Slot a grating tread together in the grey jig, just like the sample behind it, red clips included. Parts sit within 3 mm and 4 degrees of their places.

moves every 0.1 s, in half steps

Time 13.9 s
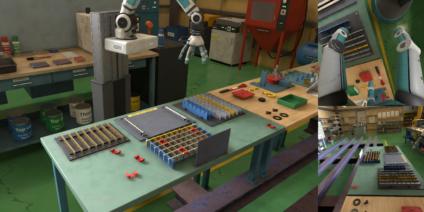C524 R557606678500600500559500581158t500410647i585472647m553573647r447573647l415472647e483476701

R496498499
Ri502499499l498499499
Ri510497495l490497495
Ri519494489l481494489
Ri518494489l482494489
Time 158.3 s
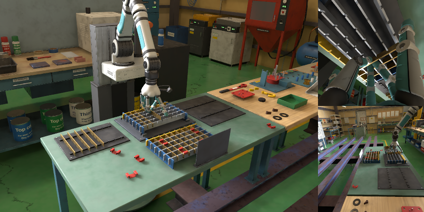C524 R492653586498600499421497439002t500492647i601467639m506507647r494507647l405469642e463514647

hold
hold
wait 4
R496498500
hold
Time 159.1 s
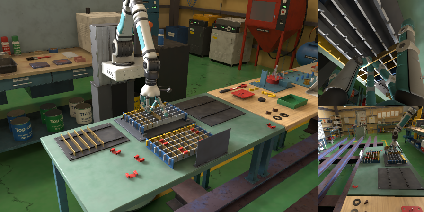C524 R492653585498600499421498439002t500492647i601467639m506507647r494507647l405469642e463514647

hold
hold
R496504498
R492508496502500498500
R490510496
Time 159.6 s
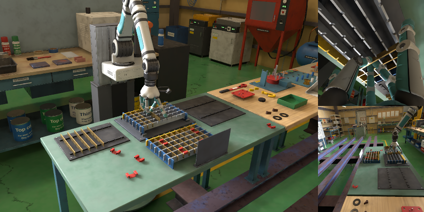C524 R491655585498600499421498439002t500492647i601467639m506507647r494507647l405469642e463515645

R492510496500498498500
R492510496
R492510496
R494508498
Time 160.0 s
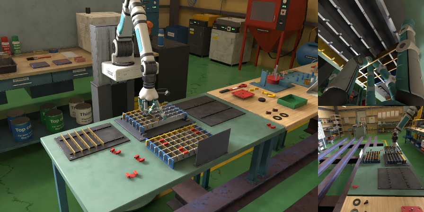C524 R490658584499600500421499439002t500492647i601467639m506507647r494507647l405469642e463516643

R496504498
R496504500
R498504500
hold
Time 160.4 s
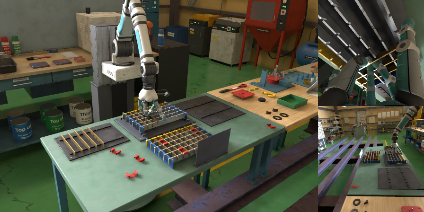C524 R490659584499600500421499439002t500492647i601467639m506507647r494507647l405469642e464517642

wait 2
Rt500504498i501500499m497497498r503497498
Rt500501499i501500500m499499499r501499499
Rt500499500m500501500r500501500
hold
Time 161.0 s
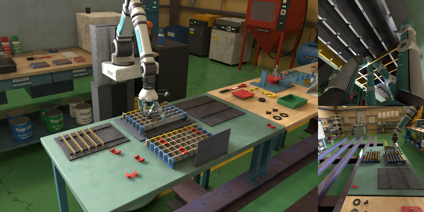C524 R490659584499600499421499439004t500491647i601467639m506508647r493508648l405469642e464517642

Rt500499500m501501500r499501500
Ri499500501m501501500
Rt500497500i498500502m503503500r498503500
Rt500495500i503499497m504505500r497504500l494498497
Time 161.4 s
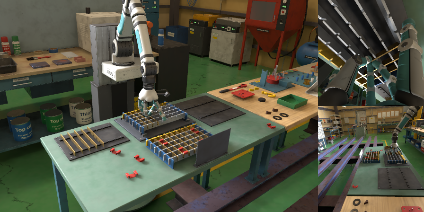C524 R490659584499600499421499438006t500489647i601467639m507509646r492508647l405469642e464517642

Ri508498494m504506500r498505500l490497493
Ri509497493m504506501r498504500l488496492
R496496500i508497493m504505501r498504500l489496492
R496484500i505498496m504504502l492497494
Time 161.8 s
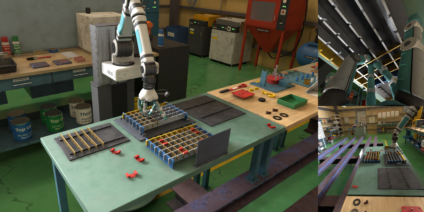C524 R490658584499600500421499438014t500485647i609464633m508513645r492512646l391465633e464517642

R494472498m504503502
R473464485i503499497m501500502r499500501
R451464468m499498500r501499500l498500498
R428472451500502500500m498497499r501498500
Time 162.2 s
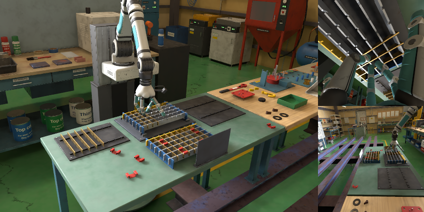C524 R484652580499600499421499438018t500485647i612463630m511515647r490514647l388463630e460514645

R416482439l499500499
R410490437
R410492437500500500500m499499500
R410496439
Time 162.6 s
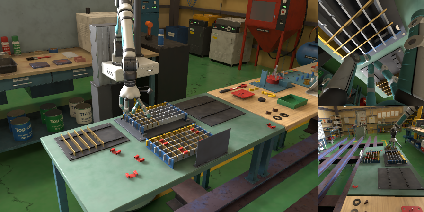C524 R465649566500600500421500439015t500485647i613463629m509513646r491512647l387464629e452516639

R410500439
R410504439500502500500
R410508439
R412514437
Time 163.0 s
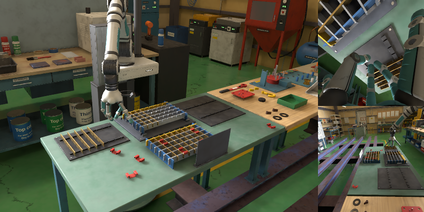C524 R446650552501600500420501440014t500485647i613463629m509512647r491512647l387464629e444522630

R414520441
R424530449
R438538460
R465536477
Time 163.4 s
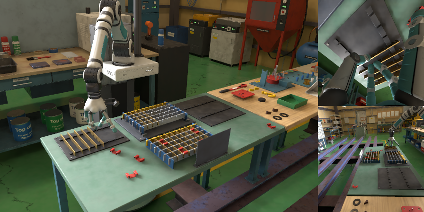C524 R429657541500600501420501440014t500485647i613463629m509512647r491512647l387464629e437532620

R488526492
R500514500
R502504502
R502500502
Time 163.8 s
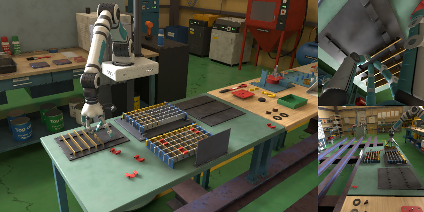C524 R427661539500600500420500440014t500485647i613463629m509512647r491512647l387464629e436534618

hold
R500500504
hold
R500498502
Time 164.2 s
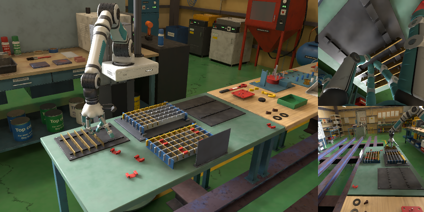C524 R427662539500600500420500440014t500485647i613463629m509512647r491512647l387464629e436534618

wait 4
R502498504
hold
hold
R500496502
hold
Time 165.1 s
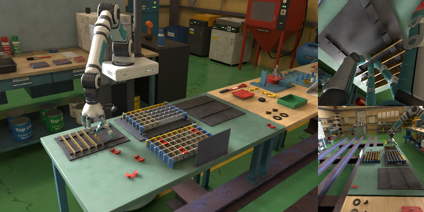C524 R428661540500600500420500440014t500485647i613463629m509512647r491512647l387464629e436534618

hold
R498508504
R496520504t500502500m499499500r501499500
R498524504t500505500m497496500r503496500
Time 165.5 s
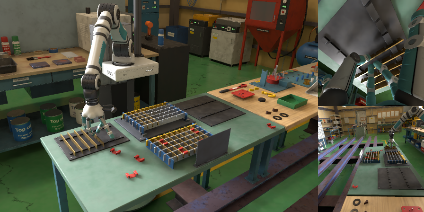C524 R427663540500600500420500440014t500485647i613463629m509512647r491512647l387464629e436535617

R500522502t500505500
R500512502t500506500m497496500r503496500
Rt500506500m496495500r504495500
Rt500506499m496495501r504495501
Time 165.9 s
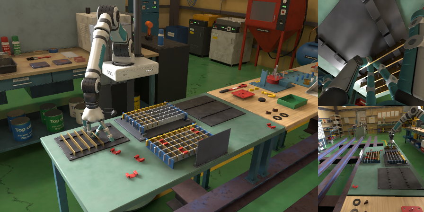C524 R427667540500600500420500440004t500491648i613463629m507508648r493508648l387464629e436537616

Rt500502499m495494501r505494501
Rt500505496i498501502m496496495r504496495l502500502
Rt500506495i494502505m495495493r505495493l506502505
Rt500507496
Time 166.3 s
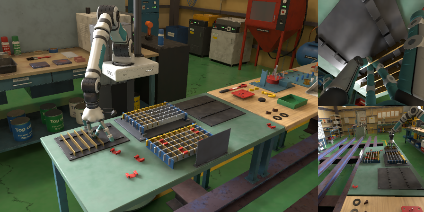C524 R427667540500600500420500440002t500492647i612464630m506507650r494507650l388464630e436537616

R500496502t500506497i494502505r504496495l506502505
R500488502t500505498i494502505r504496497l506502505
R500480502i494502505r504495497l506502505
R500470502i494502504m496495497l506502504
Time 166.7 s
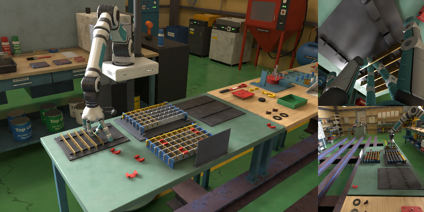C524 R427665540500600500420500440003t500493647i603466637m506508647r493508648l397467637e436536617

R500466502
R500472502i497501502l503501502
R500482502i496501502l504501502
R500490502
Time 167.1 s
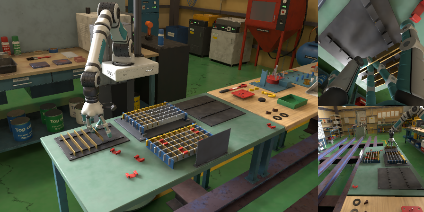C524 R427660540500600500420500440003t500493647i599468640m506508648r493508648l401468640e436533619

hold
hold
R508482510
R523466519
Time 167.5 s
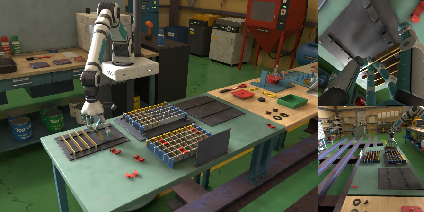C524 R428658540500600500420500440003t500493647i595469642m506508648r493508648l404469642e437532620

R549458536
R572460553
R584466563500500502500
R589474565
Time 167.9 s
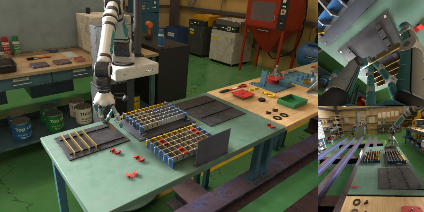C524 R442650550499600500420499440003t500493647i595469642m506508648r493508648l404469642e443523629

R589482565500500502500
R589488565
R591492567500500500500
R591494567
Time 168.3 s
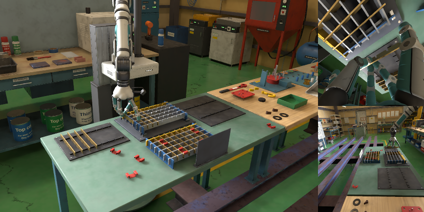C524 R462648564498600499420497440003t500493647i595469642m506508648r493508648l404469642e451516639

R589496565500498500500
R589498565
R589502565500500500500
R587506565
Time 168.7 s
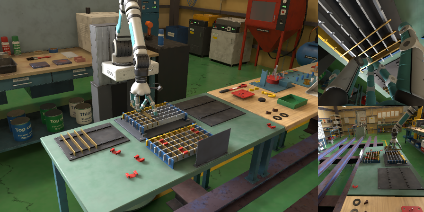C524 R482648578497600498421496439003t500493647i595469642m506508648r493508648l404469642e459513647

R584510563500500500500
R576516555
R550518538500500500500
R523516519m495495496
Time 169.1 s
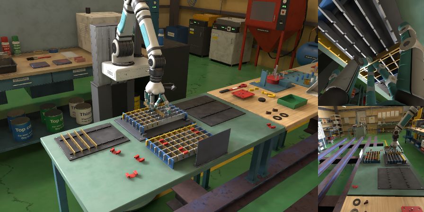C524 R498651590495600498421495439003t500493647i595469642m506508648r493508648l404469642e465513650

R506510506
R500506500
hold
hold
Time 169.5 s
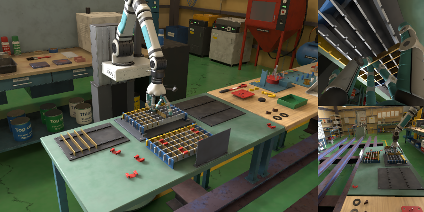C524 R499653590496600498421496439002t500493647i595469642m506508647r493508648l404469642e466514649

hold
hold
R498500500
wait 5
R496498500
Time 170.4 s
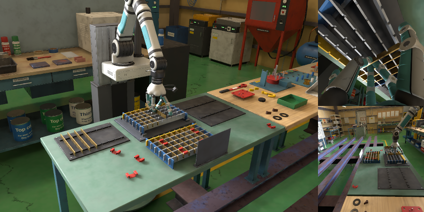C524 R499654590496600498421496439002t500493647i595469642m506508647r493508648l404469642e466514649

hold
R496498500
hold
hold
R496502500502498498500
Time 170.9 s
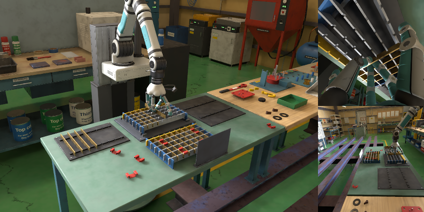C524 R499654590496600498421496439002t500493647i595469642m506508647r493508648l404469642e466514649

R492506498504498496500
R490508494
R490510494m496495496
R492510496
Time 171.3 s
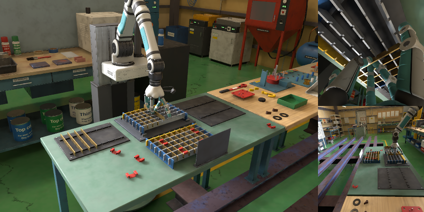C524 R497656589498600500421498439002t500493647i595469642m506508647r493508648l404469642e466515646

R494510496
R494508496t500504498m496495497
R494504498
R496504500
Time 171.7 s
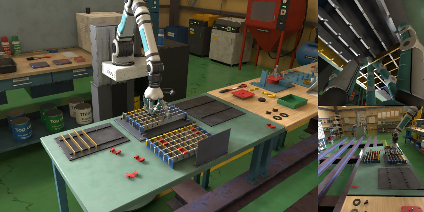C524 R496658589498600500421498439003t500492647i595469642m506508647r493508648l404469642e466516645

R498504500t500505497
R498502500
hold
hold
Rt500502499m498497498r502498498
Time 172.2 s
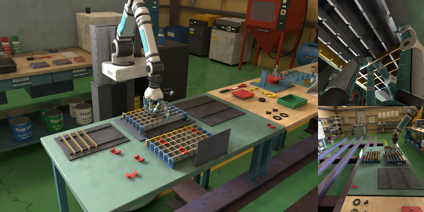C524 R496659588498600500421498439002t500492647i595469642m506508647r493508648l404469642e467516644

Rt500501500m500500501r500500501
Rt500499500m500501500r500501500
Rm501501500r500501500
Rt500499499r499501499
